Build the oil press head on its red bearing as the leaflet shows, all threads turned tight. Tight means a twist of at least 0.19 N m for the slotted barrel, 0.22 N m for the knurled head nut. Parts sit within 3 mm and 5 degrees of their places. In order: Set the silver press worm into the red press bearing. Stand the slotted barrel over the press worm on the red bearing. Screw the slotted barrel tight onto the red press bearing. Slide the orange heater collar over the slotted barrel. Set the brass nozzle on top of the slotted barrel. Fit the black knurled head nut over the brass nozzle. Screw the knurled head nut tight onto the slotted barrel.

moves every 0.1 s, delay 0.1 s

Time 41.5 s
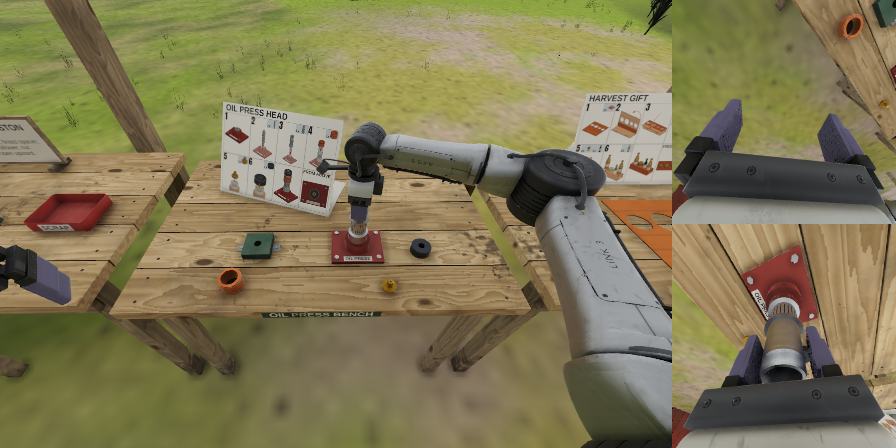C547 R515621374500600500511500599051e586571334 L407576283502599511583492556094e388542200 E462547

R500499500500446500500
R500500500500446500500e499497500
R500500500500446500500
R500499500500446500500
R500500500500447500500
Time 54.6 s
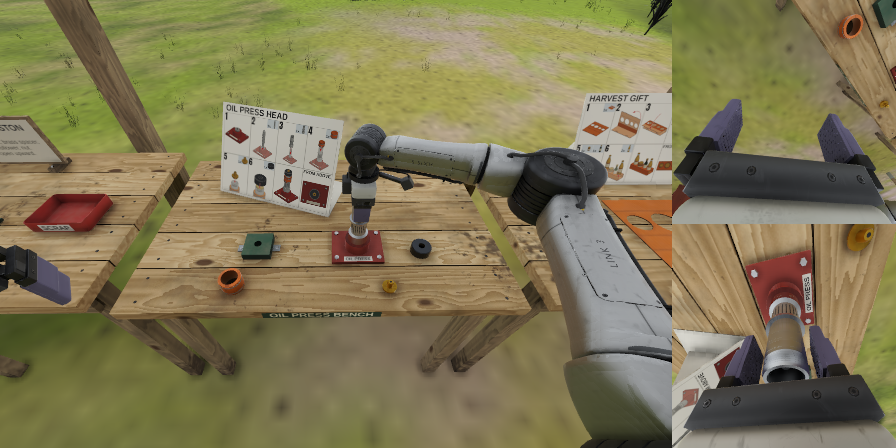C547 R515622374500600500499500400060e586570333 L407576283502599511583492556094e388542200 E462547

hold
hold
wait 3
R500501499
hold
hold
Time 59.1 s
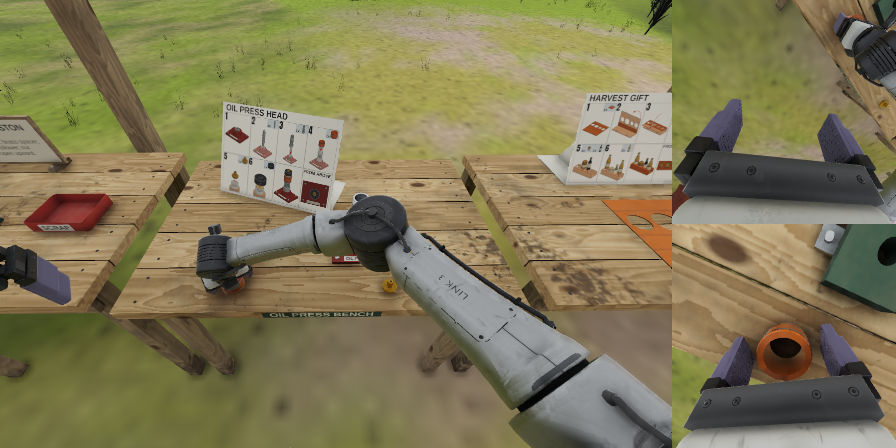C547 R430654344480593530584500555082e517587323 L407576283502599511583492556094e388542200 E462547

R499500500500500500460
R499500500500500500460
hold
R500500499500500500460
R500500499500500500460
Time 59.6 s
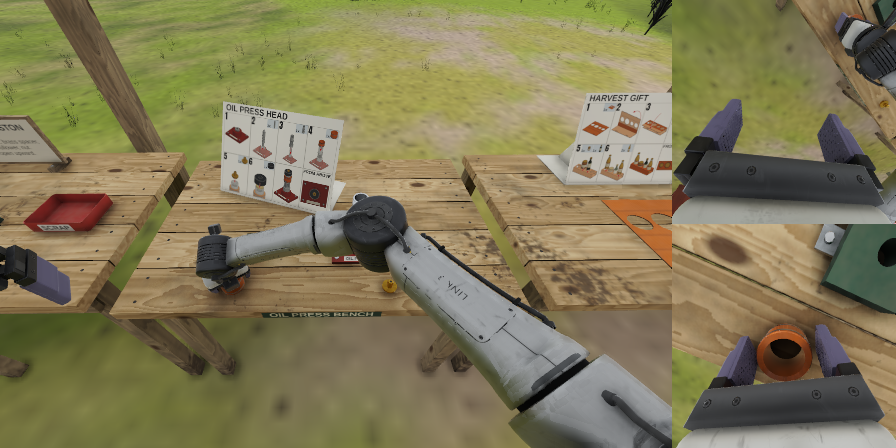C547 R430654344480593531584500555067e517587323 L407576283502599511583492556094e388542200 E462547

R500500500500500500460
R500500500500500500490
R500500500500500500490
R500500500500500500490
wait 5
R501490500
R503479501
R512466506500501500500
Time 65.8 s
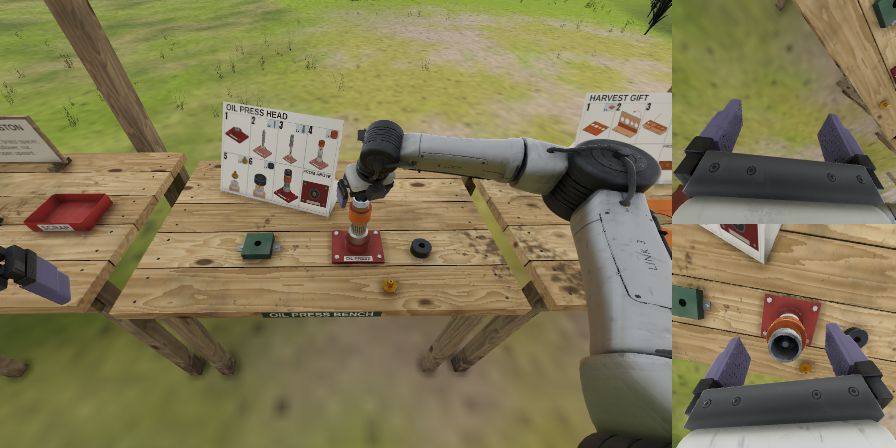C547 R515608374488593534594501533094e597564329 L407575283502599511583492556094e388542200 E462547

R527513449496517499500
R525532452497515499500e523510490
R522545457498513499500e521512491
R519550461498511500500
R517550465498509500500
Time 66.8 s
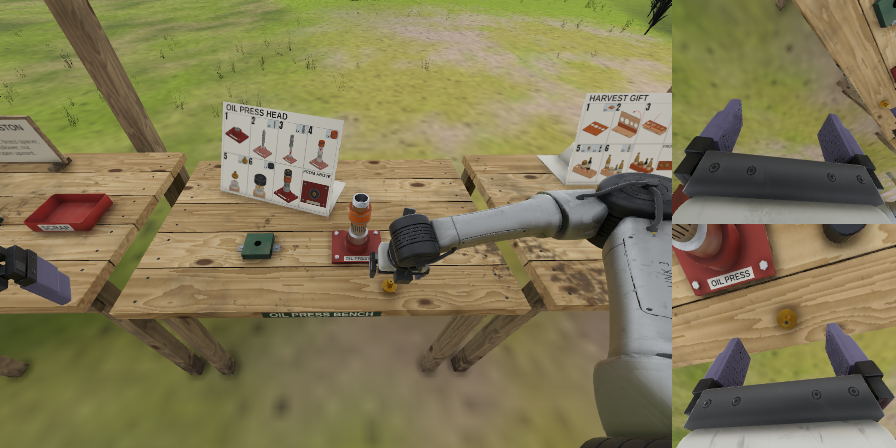C547 R534636337501595530600500494094e613575322 L407576283502599511583492556094e388542200 E462547

R500501500
hold
hold
hold
R500509503500500500485
R500519506500500500460
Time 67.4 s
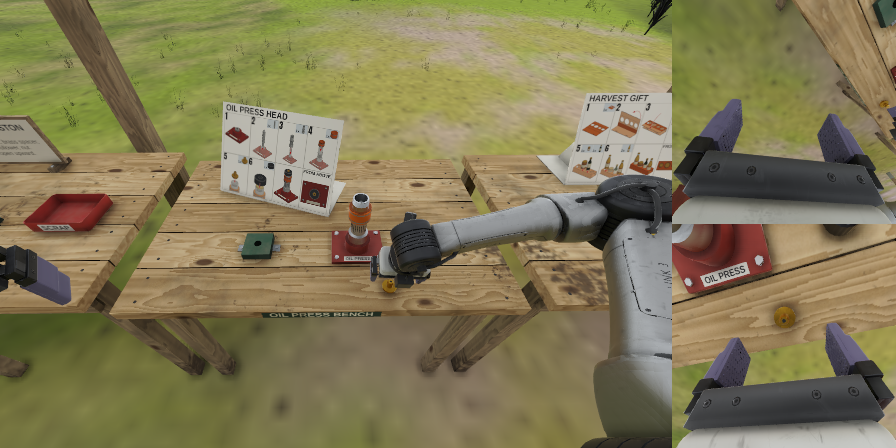C547 R534638336501596529600500494094e613575322 L407576283502599511583492556094e388542200 E462547

R500527508
R500531509500500500460e491505505
R500529509500500500460
R500522508500500500467
R500513504
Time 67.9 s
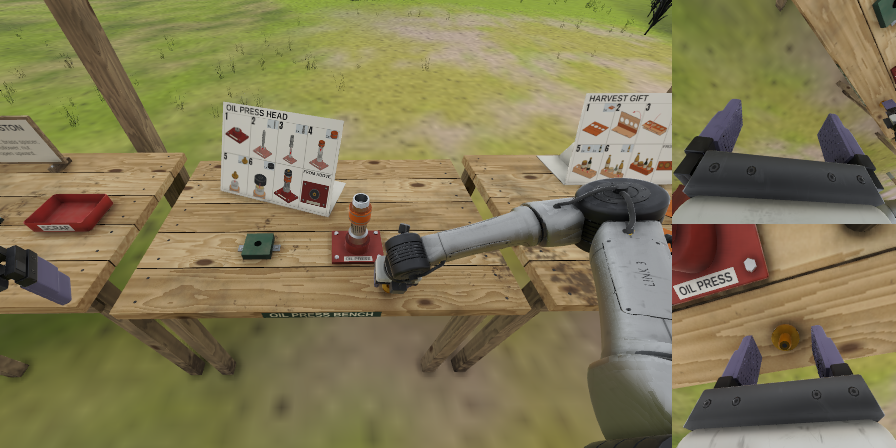C547 R534652340502596529600500494058e610578324 L407576283502599511583492556094e388542200 E462547

hold
hold
R501499500500500500461
hold
hold
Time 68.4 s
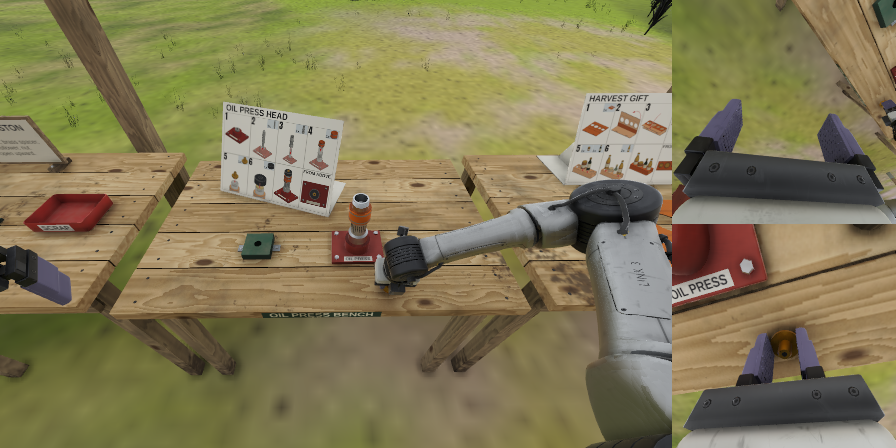C547 R534654341502596529600500494025e609579325 L407576283502599511583492556094e388542200 E462547

hold
hold
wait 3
R499489500
R498477502500499500500
R495461508500495500500
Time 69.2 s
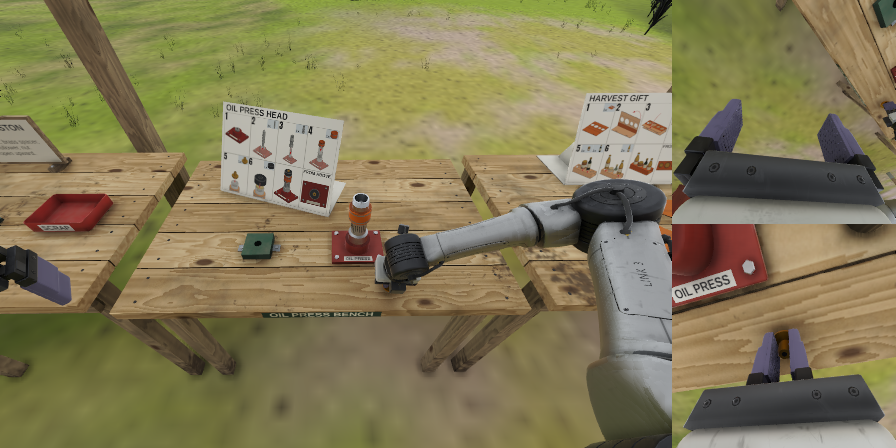C547 R534651341502596529600500494015e610579324 L407576283502599511583492556094e388542200 E462547

R492450514499491500500
R489443520499488500500
R486441524499485500500e496480501
R484442526499483500500
R483444528499481500500
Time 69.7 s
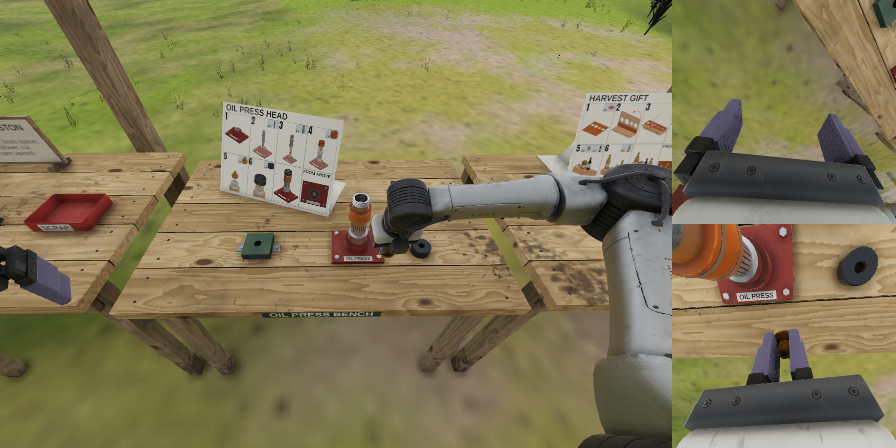C547 R529623350496596527599500515015e611571323 L407576283502599511583492556094e388542200 E462547

R480449533500477500500
R477456537501473500500
R476472537501472501500
R478486534502473501500e480493508
R484498526502479501500e484495506
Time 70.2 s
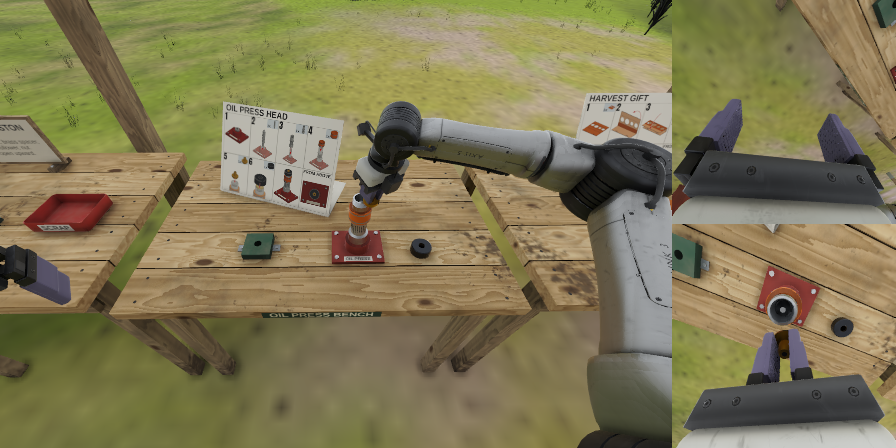C547 R518602368484596522582501557015e602563327 L407575283502599511583492556094e388542200 E462547

R490502517502486501500e490499504
R495503509501492500500
hold
R500501500
hold
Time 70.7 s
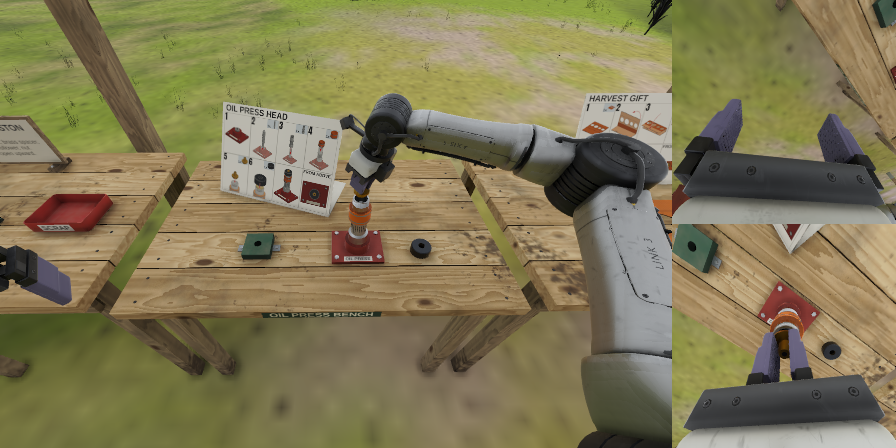C547 R514602375479596520570500571015e597563329 L407576283502599511583492556094e388542200 E462547

hold
hold
R500505500
R500510500
R500512500
R500510500
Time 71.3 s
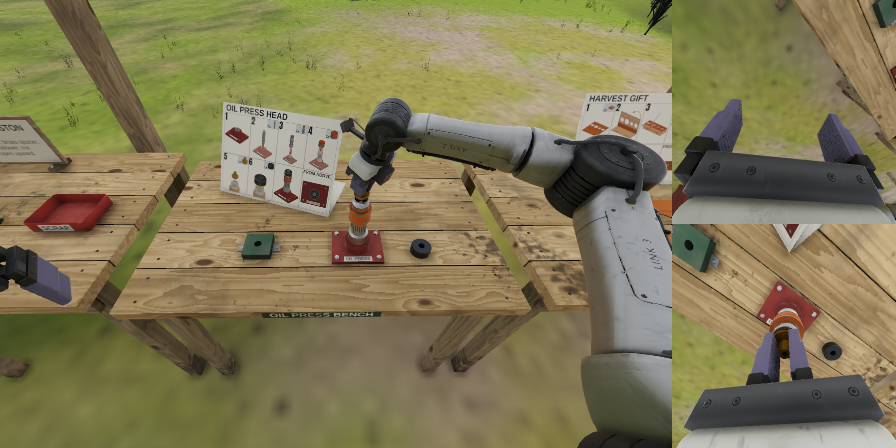C547 R514605375480596520570500571015e597563330 L407576283502599511583492556094e388542200 E462547

R500506500
hold
hold
R500501500500500500518
hold
hold
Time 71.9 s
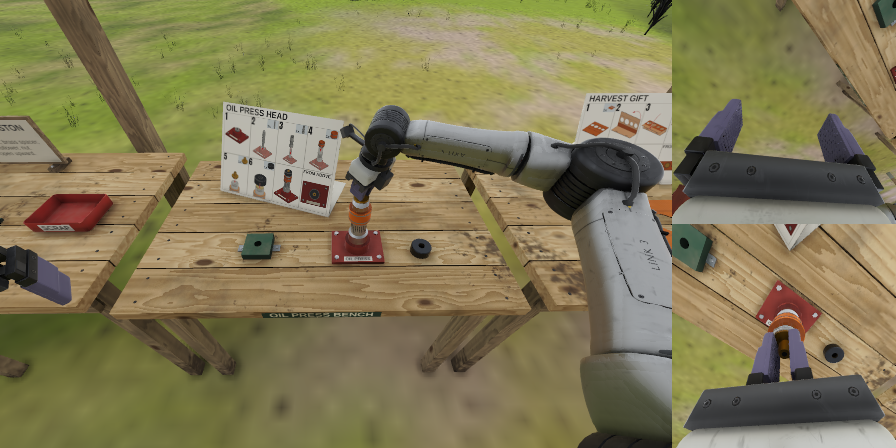C547 R514607375479596520570500571015e597564330 L407576283502599511583492556094e388542200 E462547

R500501500
hold
hold
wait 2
R500489500500500500531
R503478500500500500540
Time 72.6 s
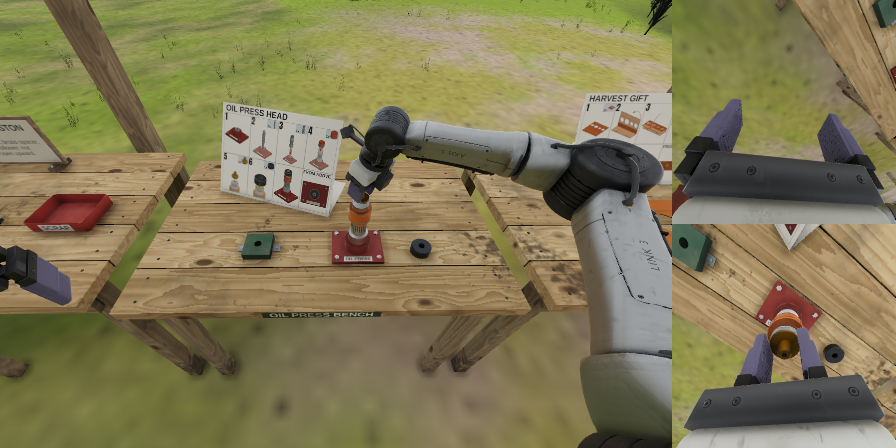C547 R514608375479596520570500571033e597565330 L407576283502599511583492556094e388542200 E462547

R518473499498497497540
R537477497496494493540
R551496495494492491540
R556517494493491491540
R552537495494491492540
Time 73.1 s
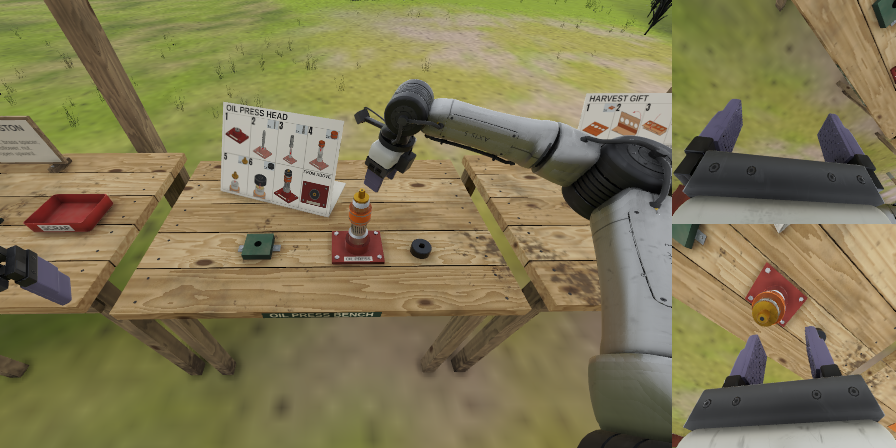C547 R527598373486598515565498576054e604563326 L407576283502599511583492556094e388542200 E462547

R545547496495493494500
R540553496495494495500
R537555497496495495500
R534554497497496496500
R529549497497497497500e511508493 Le500500499
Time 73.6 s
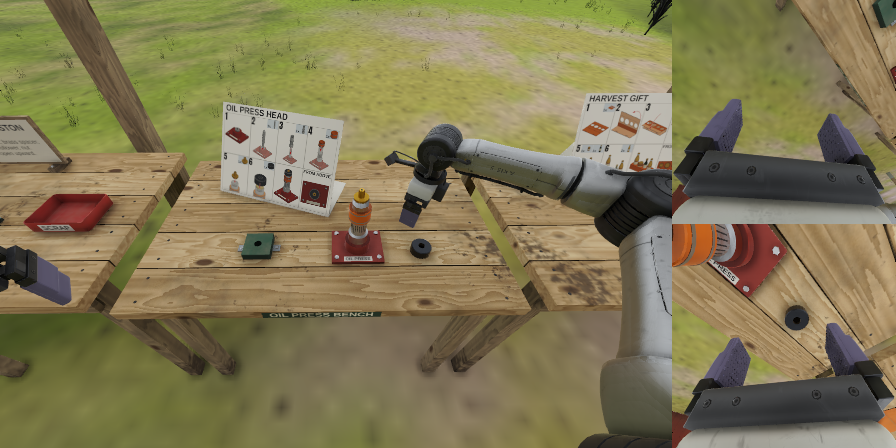C547 R551623371496600504554499584094e618572319 L407576283502599511583492556094e388542200 E462547

R522539498498497497500
R515527499499498498500
R508515500
R503505500
hold
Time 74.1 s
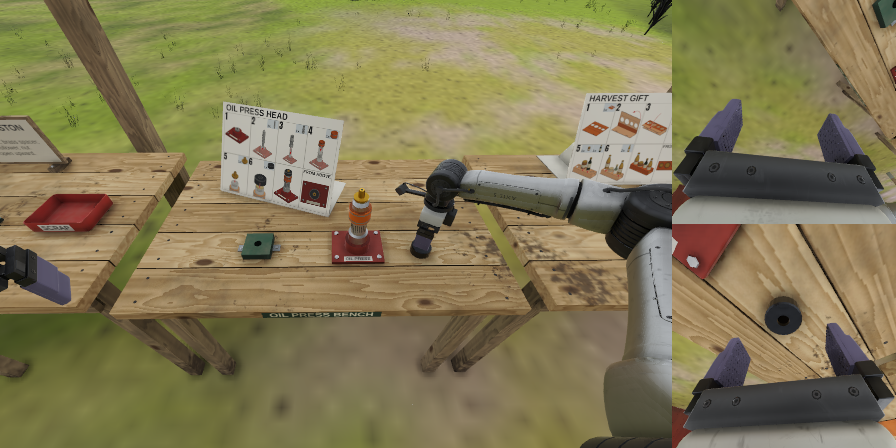C547 R562641370500600500550500586094e621575317 L407576283502599511583492556094e388542200 E462547

hold
hold
R499508500500500500496
R499519500500500500491
R499529499
R499533499500500500487
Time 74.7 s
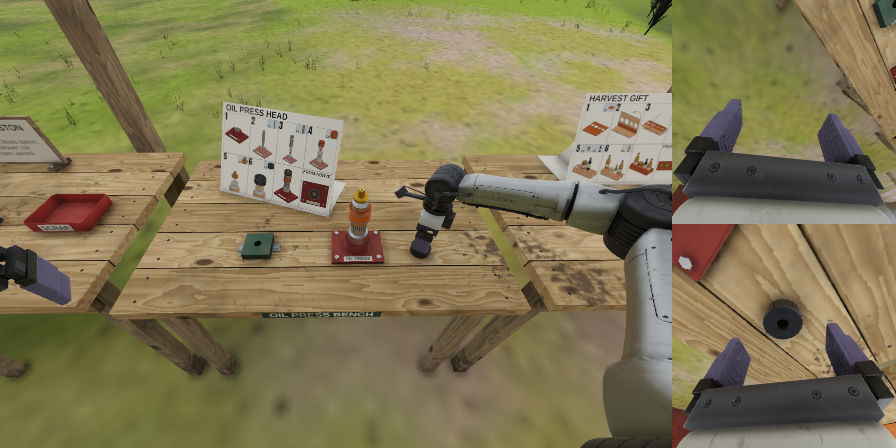C547 R562645370500600500551500586094e620576317 L407576283502599511583492556094e388542200 E462547

R499530500
R499523500
R500513500
hold
hold
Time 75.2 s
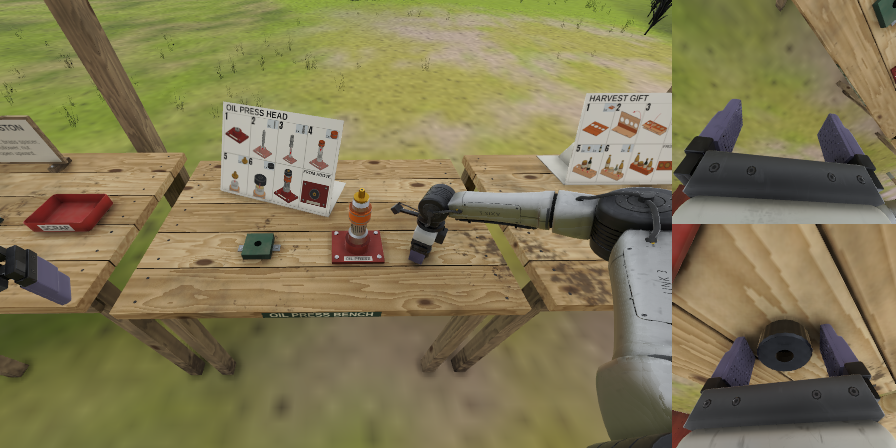C547 R561658370500600500551500586081e617579320 L407576283502599511583492556094e388542200 E462547

R500499500500500500460
R499500500500500500460
R499500500500500500460
R500500500
hold
R501500500500500500460
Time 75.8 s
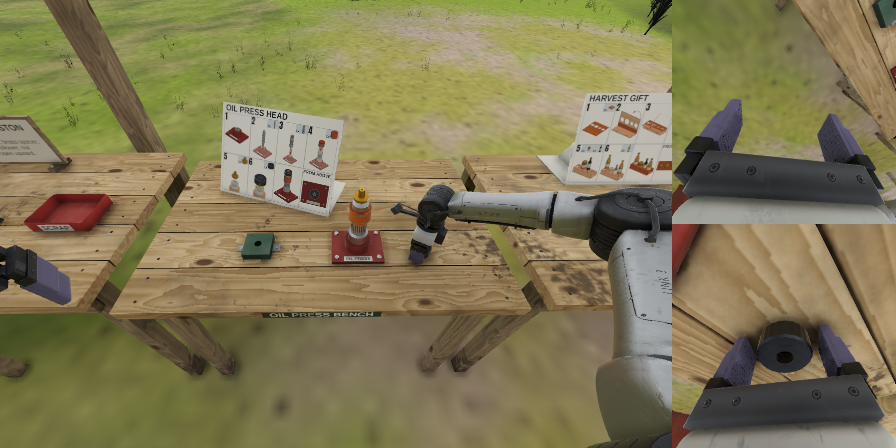C547 R561658370500600500551500586073e617579320 L407576283502599511583492556094e388542200 E462547

R500500500500500500460
R500500500500500500460
R500500500500500500490
R500500500500500500490
R500500500500500500490
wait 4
R499489500500499500500
R498477500500497500500
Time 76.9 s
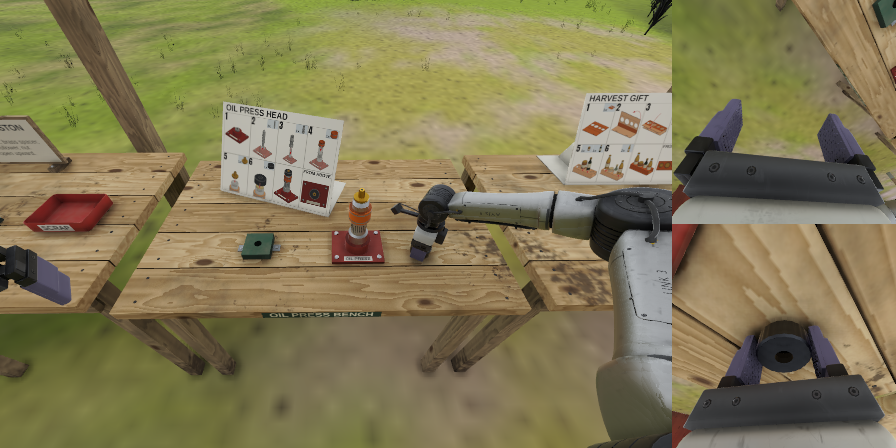C547 R562658370500600500550500586057e617579320 L407576283502599511583492556094e388542200 E462547

R492463502500490500500
R486452502500481500500e499487501 Le500500500
R477444503500471500500
R472442503500464500500
R470442502500460500500
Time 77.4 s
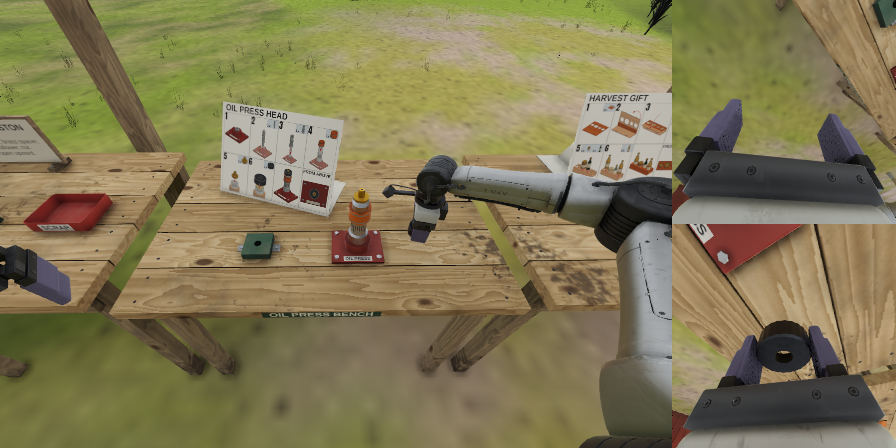C547 R554635371500600500519500598057e617574320 L407576283502599511583492556094e388542200 E462547

R470443502500460500500
R470449503499460500500
R471457503499460500500e477483511
R472465503500460500500e477483510
R473471502501459500500e476486510
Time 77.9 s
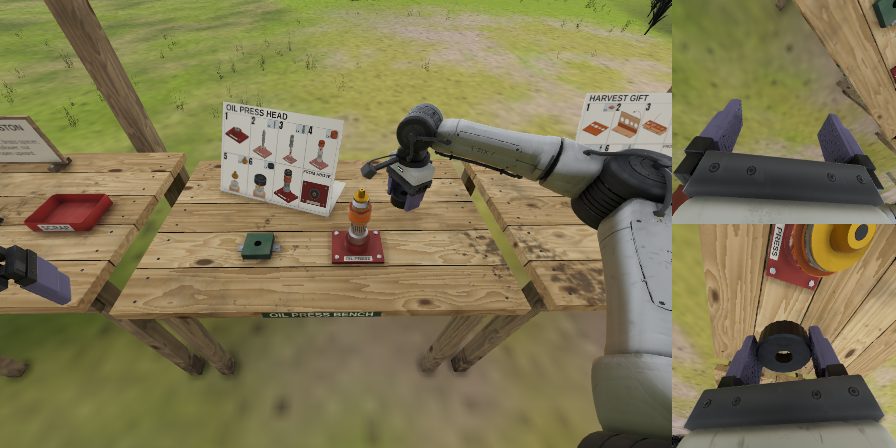C547 R539609372500600500447500585057e607566325 L407576283502599511583493556094e388542200 E462547

R473478502500459500500e478490508
R473483502500460500500e477492508
R474489502500460500500e477494508
R474493502500459500500e477494507
R476497502500461500500
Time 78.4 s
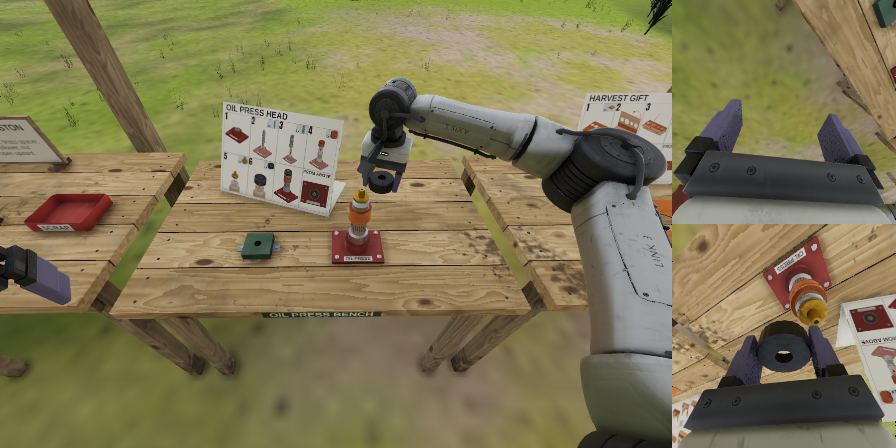C547 R524599373500600500404500526057e595561330 L407576283502599511583492556094e388542200 E462547

R478500502500465500500
R484501502500473501500
R488501501500480501500
R494501501500490500500
R498500500
